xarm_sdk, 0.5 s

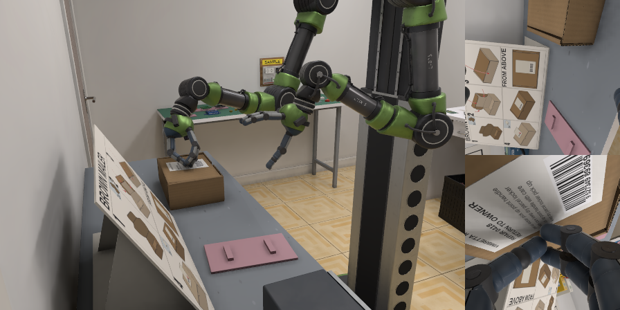R 635 5 1026, 1 67 -74, -93 27 24, 0, tips 0 -5 144, 12 7 147, -12 4 146. L 461 128 1091, 88 -2 -47, -47 1 -88, 126, tips 0 75 145, 12 -74 147, -12 -74 147. Base. Camera 842 988 1376, -32 -89 -32, -94 35 -4
right.set_servo_cartesian([634.6, 4.9, 1025.5, 162.4, 38.7, -117.4])
right.set_gripper_position(0)
right.move_thumb(0.0, -4.9, 143.9)
right.move_index(11.5, 6.6, 147.2)
right.move_middle(-11.5, 4.3, 145.7)
left.set_servo_cartesian([461.5, 128.1, 1090.6, -117.9, -0.1, -91.1])
left.set_gripper_position(850)
left.move_thumb(0.0, 75.1, 145.4)
left.move_index(11.5, -74.2, 146.5)
left.move_middle(-11.5, -74.1, 146.7)
base.move(0.0, 0.0, 0.0)

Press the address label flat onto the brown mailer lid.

right.set_servo_cartesian([670.1, 3.7, 1023.4, 162.7, 38.7, -117.4])
right.move_thumb(0.0, -3.5, 143.7)
right.move_index(11.5, 2.1, 146.0)
right.move_middle(-11.5, 3.7, 146.0)
left.set_servo_cartesian([461.8, 128.1, 1090.3, -117.9, -0.1, -91.1])
left.move_thumb(0.0, 74.8, 145.0)
left.move_index(11.5, -73.8, 147.0)
left.move_middle(-11.5, -74.0, 146.8)
base.move(0.2, 0.0, 0.0)
